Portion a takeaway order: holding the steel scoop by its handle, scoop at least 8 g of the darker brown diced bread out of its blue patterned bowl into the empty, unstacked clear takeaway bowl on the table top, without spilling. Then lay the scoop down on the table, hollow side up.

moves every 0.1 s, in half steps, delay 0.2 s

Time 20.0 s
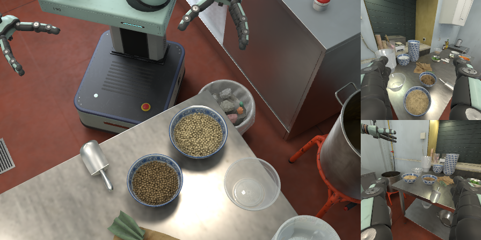C562 R376815484584507446445503416152t500408677i515590678m485590678e312730561 L519770465475514404404486523152t500592677i515409678m485409678e492704584

hold
L500500494502498501500t500496500i500504500m500504500
L498500485506498502500t500493500i500508500m500508500
L493502465513494503500t500490500i500510500m500510500
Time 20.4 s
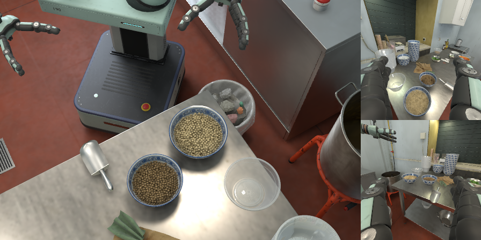C562 R376815484584507446445503416152t500408677i515590678m485590678e312730561 L519770464476514404404486522152t500591677i515410678m485410678e492704584

L489506445519490506500t500490500i500510500m500510500
L480512429526488507500t500491500i500510500m500510500
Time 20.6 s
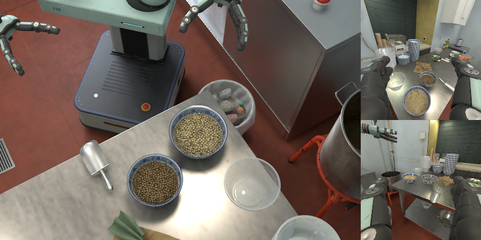C562 R376815484584507446445503416152t500408677i515590678m485590678e312730561 L518770461477518404403484520145t500585677i515417678m485417678e491704583

L469522417530486508500t500493500i500510500m500510500
L460530412532484506500t500494500i500511500m500511500
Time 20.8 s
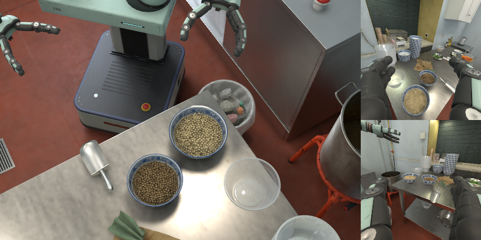C562 R376815484584507446445503416152t500408677i515590678m485590678e312730561 L517772454480526406403480515132t500579677i515424678m485424678e491704581

L453540417533484505500t500494500i500511500m500511500
L448544425531484504500t500493500i500511500m500511500
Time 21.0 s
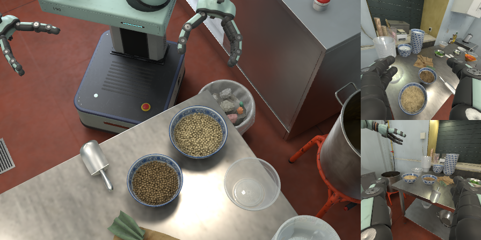C562 R376815484584507446445503416152t500408677i515590678m485590678e312730561 L513775444484536408403476507122t500575677i515430678m485430678e492703577

L443548434527486502500t500493500i500511500m500511500
L441552440523488501500t500492500i500511500m500511500
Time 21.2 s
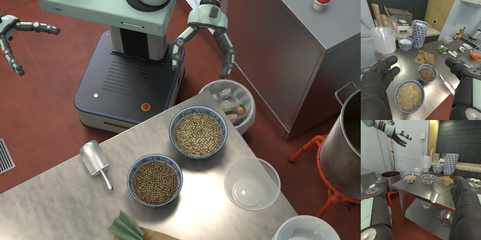C562 R376815484584507446445503416152t500408677i515590678m485590678e312730561 L508780436489547412403474499111t500571677i515437678m485437678e495703572

L440556447521488500500t500492500i500511500m500511500
L442556451521488500500t500491500i500511500m500511500
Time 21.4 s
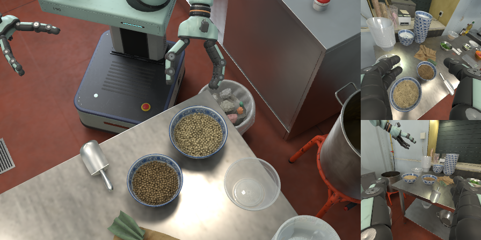C562 R376815484584507446445503416152t500408677i515590678m485590678e312730561 L501786430492554416404474492101t500566677i515443678m485443678e500704565

L440554456520490499500t500491500i500505500m500505500
L441554459517490499500t500491500i500505500m500505500
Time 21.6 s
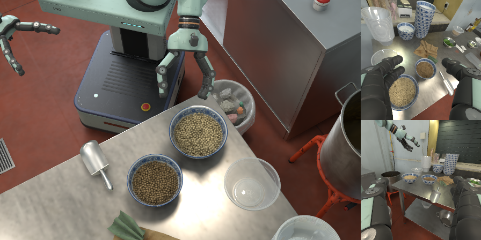C562 R376815484584507446445503416152t500408677i515590678m485590678e312730561 L495792425496561421404475486089t500561677i515450678m485450678e506706557

L441558464515490498500t500491500e564546402
L440560466515492498500t500497500i500501500m500501500e547552395
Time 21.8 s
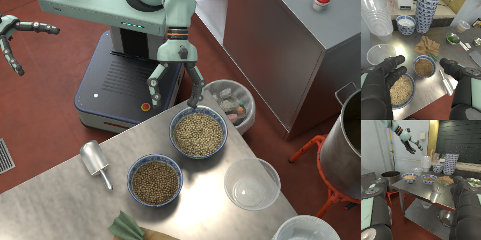C562 R376815484584507446445503416152t500408677i515590678m485590678e312730561 L489798421499566425405476481081t500556677i515452678m485452678e514710548

L434564466515492498500t500494499i500507499m500507499
L431570466514490496500t500499500i500501500m500501500
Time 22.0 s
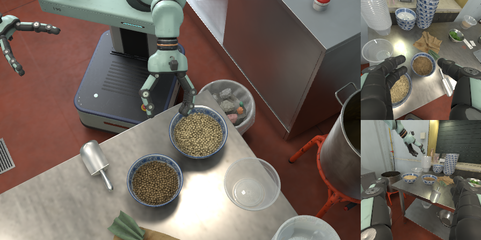C562 R376815484584507446445503416152t500408677i515590678m485590678e312730561 L483805417502570428405478477075t500551677i515454678m485454678e519716537

L430572468514490496500
L427572471515490495500t500498500
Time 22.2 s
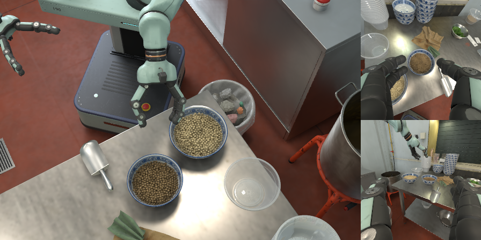C562 R376815484584507446445503416152t500408677i515590678m485590678e312730561 L475812414505574433406480472070t500549677i515457678m485457678e521722524

L426572472514490496500
L425574474512490495500
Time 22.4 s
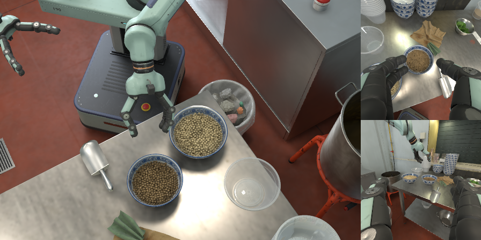C562 R376815484584507446445503416152t500408677i515590678m485590678e312730561 L468820411508577437407484467072t500550677i515455678m485455678e518729512

L426576475512492495500e444564409
L426574478510492495500e438566416
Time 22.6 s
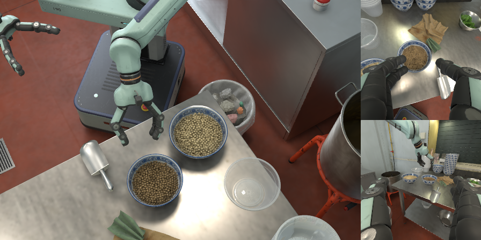C562 R376815484584507446445503416152t500408677i515590678m485590678e312730561 L460828408512580442408487463070t500548677i515455678m485455678e513735501

L428576479510490495500e430566425
L425574479510490495500e423564433
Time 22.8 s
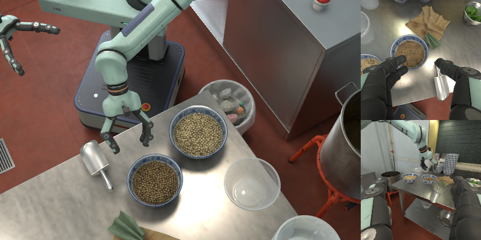C562 R376815484584507446445503416152t500408677i515590678m485590678e312730561 L452836406515583446409490460070t500547677i515455678m485455678e506743492

L426574481510492495500e421564441
L432570483508492497500e425562453
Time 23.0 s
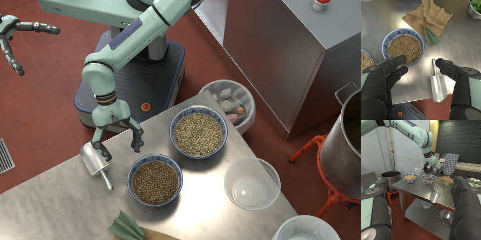C562 R376815484584507446445503416152t500408677i515590678m485590678e312730561 L444844403519584450410494456070t500547677i515455678m485455678e498750485

L441562488505494497500e431556463
L451548492504494498500e443546474
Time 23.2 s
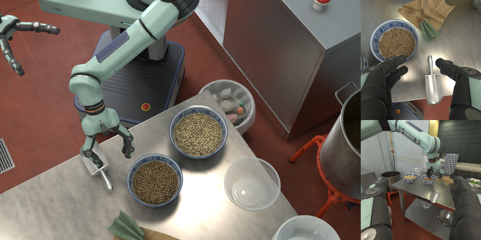C562 R376815484584507446445503416152t500408677i515590678m485590678e312730561 L437852402522586453412497453070t500547677i515455678m485455678e489756479

L463536494504496498500
L476524495
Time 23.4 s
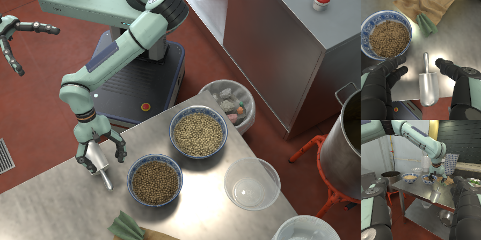C562 R376815484584507446445503416152t500408677i515590678m485590678e312730561 L431858401524586456413499451070t500547677i515455678m485455678e483762477

L487514497
L496504499500500500500
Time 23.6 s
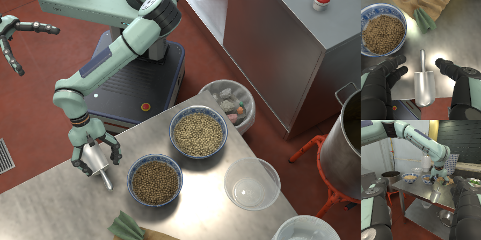C562 R376815484584507446445503416152t500408677i515590678m485590678e312730561 L429861400525587457413500450070t500547677i515455678m485455678e479765475

L500500500
hold
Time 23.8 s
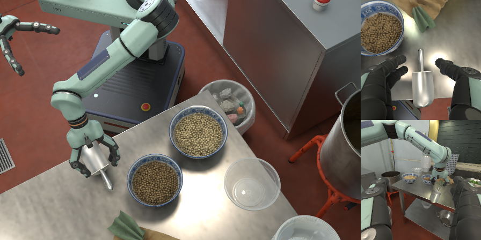C562 R376815484584507446445503416152t500408677i515590678m485590678e312730561 L428861400525587457413500450070t500547677i515455678m485455678e478765475

hold
L503506497t500497500i500503500m500503500
L504514493t500495500i500505500m500505500
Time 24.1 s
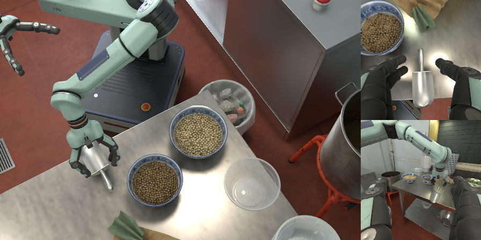C562 R376815484584507446446503416152t500408677i515590678m485590678e312730561 L428861400525587457413500450070t500547677i515455678m485455678e478765475

L506526487t500495500i500505500m500505500
L510536482t500495500i500505500m500505500
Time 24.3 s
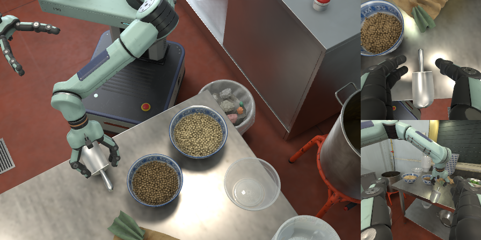C562 R376815484584507446446503416152t500408677i515590678m485590678e312730561 L428863399525587457413500450066t500545677i515457678m485457678e478766475

L510544482t500495500i500505500m500505500
L510546485t500495500i500505500m500505500
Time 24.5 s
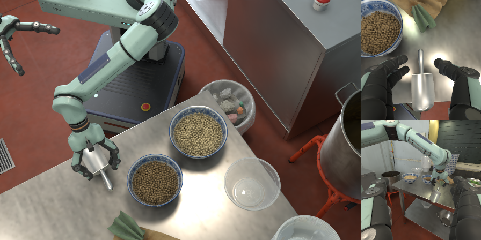C562 R376815484584507446445503416152t500408677i515590678m485590678e312730561 L429867398525587457413500450060t500542677i515460678m485460678e478769474

L506544490t500495500i500506500m500506500
L504538493t500495500i500506500m500506500e501530490
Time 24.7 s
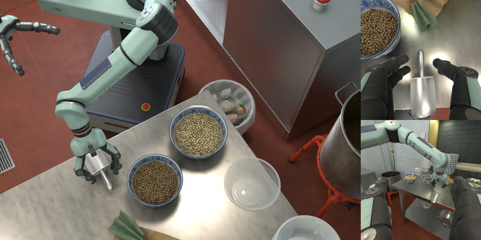C562 R376815484584507446445503416152t500408677i515590678m485590678e312730561 L430872396525587457413500450054t500539677i515463678m485463678e478772472

L503532497t500495500i500506500m500506500
L503526497t500494500i500506500m500506500
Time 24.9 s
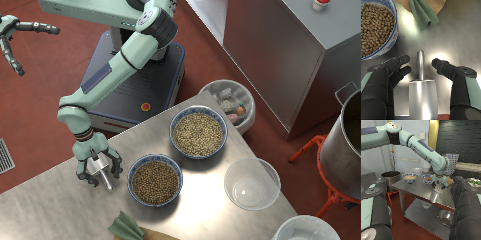C562 R376815484584507446445503416152t500408677i515590678m485590678e312730561 L431876395525587457413500450048t500536677i515466678m485466678e478775471

L500518500t500495500i500506500m500506500
L498508499t500495500i500506500m500506500
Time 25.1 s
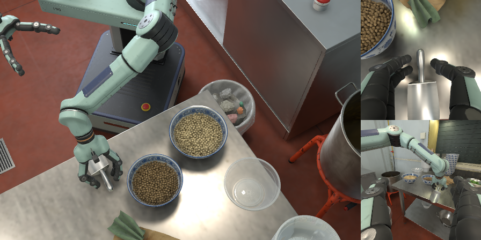C562 R376815484584507446445503416152t500408677i515590678m485590678e312730561 L431879395525587457413500450041t500533677i515470678m485470678e478777471

L500502500t500495500i500506500m500506500
Lt500495500i500506500m500506500
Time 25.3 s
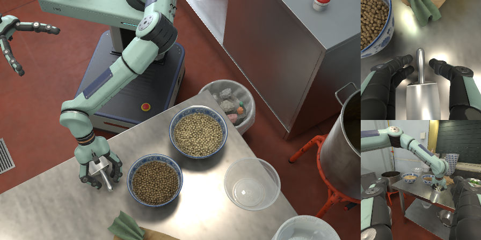C562 R376815484584507446445503416152t500408677i515590678m485590678e312730561 L431880395525587457413500450034t500530677i515473678m485473678e477778471

Lt500495500i500506500m500506500
L500500500t500495500i500506500m500506500
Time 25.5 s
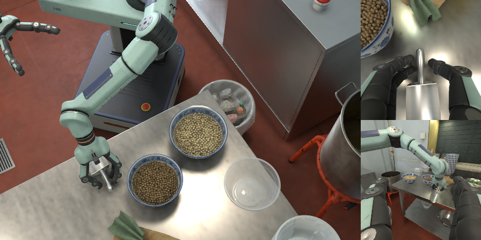C562 R376815484584507446446503416152t500408677i515590678m485590678e312730561 L431880395525587457413500450028t500527677i515477678m485477678e477778471

Lt500495500i500506500m500506500
Lt500495500i500506500m500506500
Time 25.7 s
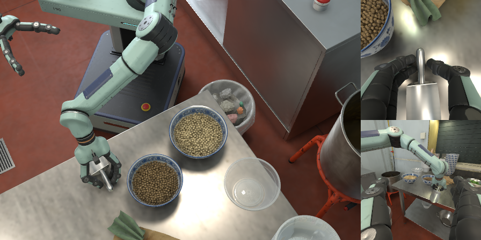C562 R376815484584507446446503416152t500408677i515590678m485590678e312730561 L431880395525587457413500450021t500524677i515480678m485480678e477778471

Lt500499500i500501500m500506500
Lt500498499i500502499m500501499
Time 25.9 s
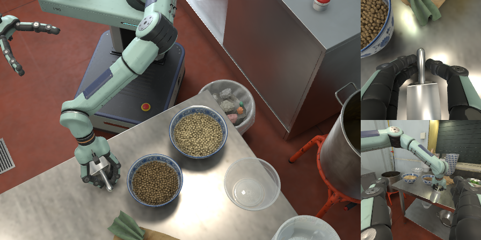C562 R376815484584507446446503416152t500408677i515590678m485590678e312730561 L431880395525587457413500450017t500522677i515482679m485483679e477778471

Lt500489496i500509497m500507497
Lt500480492i500516494m500514494
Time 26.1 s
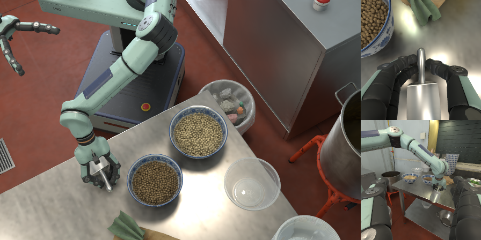C562 R376815484584507446446503416152t500408677i515590678m485590678e312730561 L431880395525587457413500450017t500523677i515482679m485484679e477778471

Lt500474488i500521491m500519491
hold
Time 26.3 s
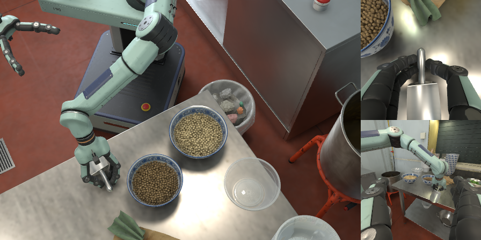C562 R376815484584507446446503416152t500408677i515590678m485590678e312730561 L431880395525587457413500450014t500521677i515484678m485485678e477778471

hold
L500490500m500519492
L500480500
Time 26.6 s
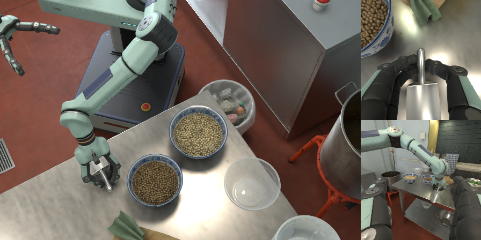C562 R376815484584507446446503416152t500408677i515590678m485590678e312730561 L431880395525587457413500450013t500520676i515484678m485485678e477778471

L500462500
L500446500
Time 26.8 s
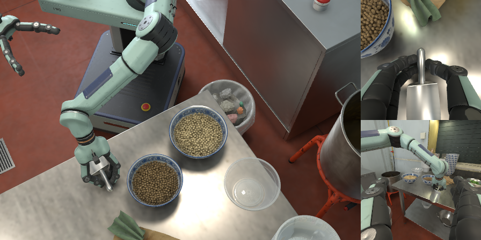C562 R376815484584507446446503416152t500408677i515590678m485590678e312730561 L431878395525587457413500450013t500520676i515484678m485485678e478777471

L506432500497496500500
L515426498496494499500e514458515
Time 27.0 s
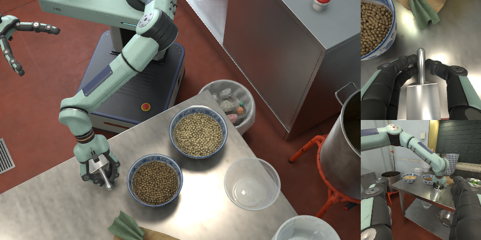C562 R376815484584507446446503416152t500408677i515590678m485590678e312730561 L431873395525587457413500450013t500520676i515484678m485485678e478773472

L532430496491488498500e517458515
L546436493487482497500e512458516
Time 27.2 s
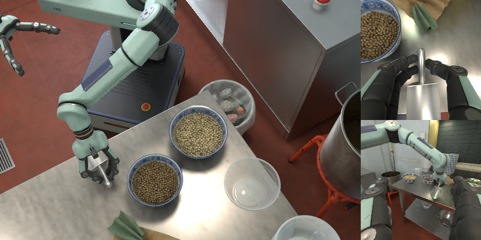C562 R376815484584507446446503416152t500408677i515590678m485590678e312730561 L432865394526586455414499448013t500520676i515484678m485485678e479769474

L558442492484478494500e510458519
L563444492481478491500e508462518
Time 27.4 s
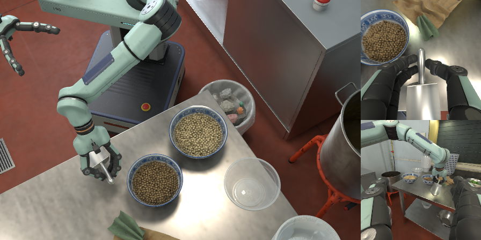C562 R376815484584507446446503416152t500408677i515590678m485590678e312730561 L437858394530583453418497443013t500520676i515484678m485485678e481764475

L570446490480476490500
L572448488479474487500
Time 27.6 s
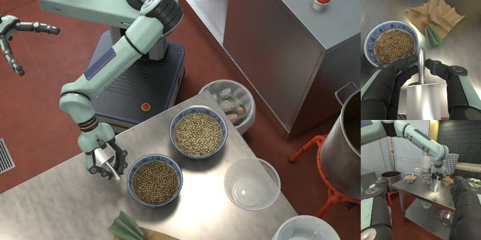C562 R376815484584507446446503416152t500408677i515590678m485590678e312730561 L444852393536579450422495437013t500520676i515484678m485485678e482760477

L574452488479472487500
L577452488479474484500
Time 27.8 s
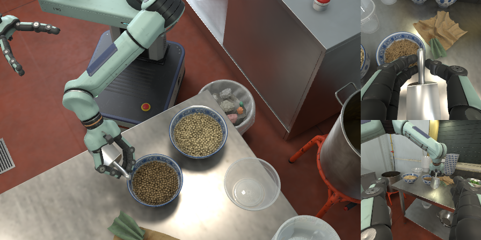C562 R376815484584507446446503416152t500408677i515590678m485590678e312730561 L452847391544573448428493431013t500520676i515484678m485485678e482756479

L578454486480474480500e493492505
L580456485482476479500
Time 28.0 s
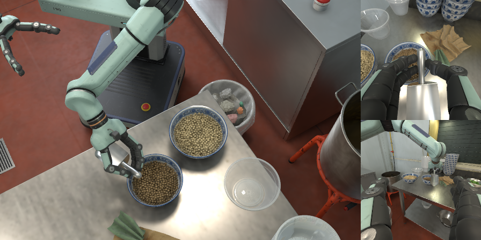C562 R376815484584507446446503416152t500408677i515590678m485590678e312730561 L460841390552567447435491425013t500520676i515484678m485485678e482754480

L580460485483476477500
L578458484483478474500
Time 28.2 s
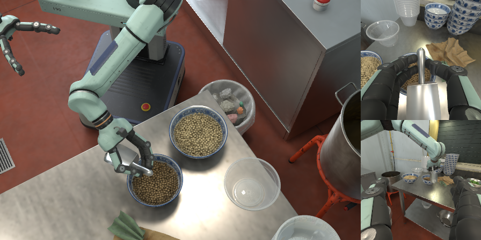C562 R376815484584507446445503416152t500408677i515590678m485590678e312730561 L469837388562559448441490420013t500520676i515484678m485485678e481754480

L577460485484480473500
L577464485485480471500
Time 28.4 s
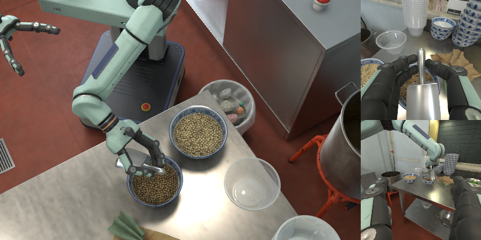C562 R376815484584507446445503416152t500408677i515590678m485590678e312730561 L478832386571550450447490416013t500520676i515484678m485485678e479754480

L575470484485482471500e488530484
L573474484487482470500e490538481
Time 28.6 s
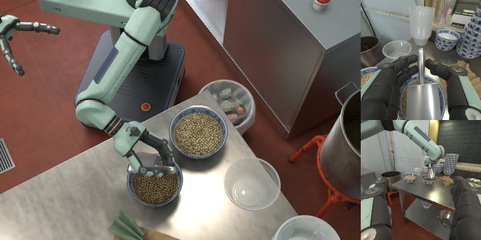C562 R376815484584507446445503416152t500408677i515590678m485590678e312730561 L486828385579539453452490413013t500520676i515484678m485485678e477756479

L570480487488484471500
L559486488491488474500
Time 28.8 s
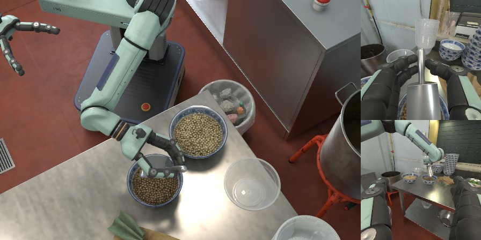C562 R376815484584507446445503416152t500408677i515590678m485590678e312730561 L495825383585528456457490410013t500520676i515484678m485485678e477759478

L540492490495492482500
L524496494496496489500
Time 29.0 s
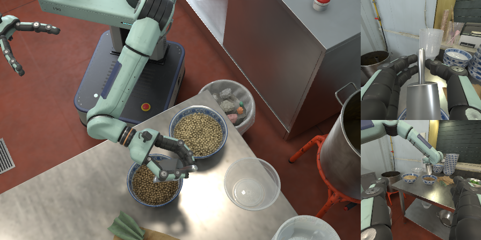C562 R376815484584507446445503416152t500408677i515590678m485590678e312730561 L501823382590518460461491408013t500520676i515484678m485485678e476763476

L511498499
hold
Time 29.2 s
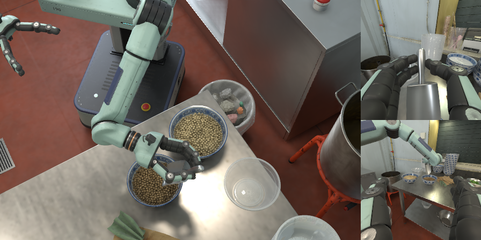C562 R376815484584507446445503416152t500408677i515590678m485590678e312730561 L504822381591514461462492408013t500520676i515484678m485485678e475765475

L500498500500500500500
hold
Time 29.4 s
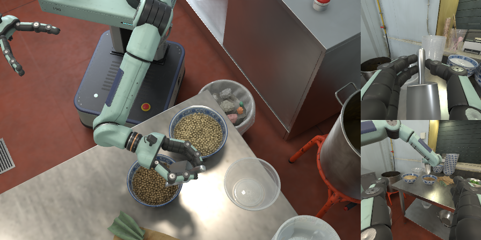C562 R376815484584507446445503416152t500408677i515590678m485590678e311730561 L505822381591513461462492408013t500520676i515484678m485485678e475765475

hold
L499506502
L497512503497502500500
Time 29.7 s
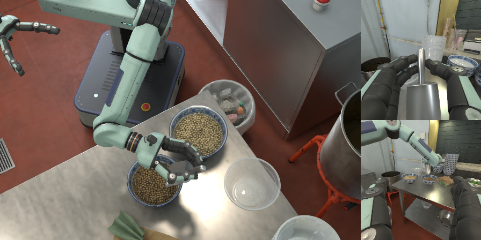C562 R376815484584507446446503416152t500408677i515590678m485590678e311730561 L505822381591513461462492408013t500520676i515484678m485485678e475765475

L496522502496504499500
L496530502496504499500
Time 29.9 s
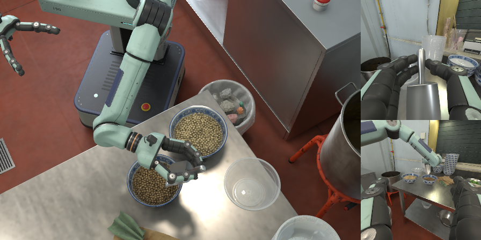C562 R376815484584507446446503416152t500408677i515590678m485590678e311730561 L504823381591512461461491408013t500520676i515484678m485485678e475766475

L495538503496504499500
L492544503497504500500
